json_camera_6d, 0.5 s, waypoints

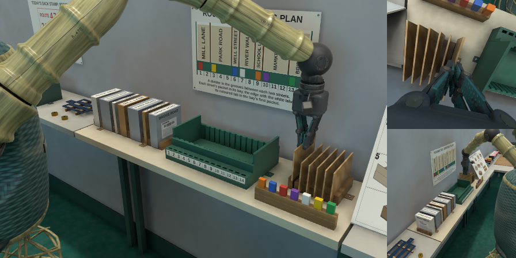R 318 33 1029, 2 92 40, -77 -24 59, 3. Base. Camera 585, -3 -92 -40
{"arm": {"position": [0.318, 0.033, 1.029], "rotation": [-0.632, 0.326, -0.703, -0.774, -0.237, 0.587], "gripper": 0.003}, "base": [0.000, 0.000, 0.000]}

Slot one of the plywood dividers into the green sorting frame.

{"arm": {"position": [0.257, -0.046, 1.042], "rotation": [-0.632, 0.317, -0.707, -0.775, -0.242, 0.584], "gripper": 0.000}, "base": [0.000, 0.000, 0.000]}
